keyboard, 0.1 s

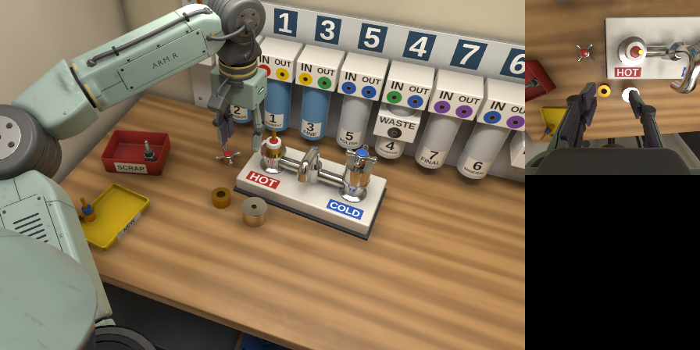R -36 533 613, 0 100 1, 89 0 -45, 54. Camera 689, 1 72 69, 100 -1 0

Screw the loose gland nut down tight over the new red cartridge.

> a11 f16 s7
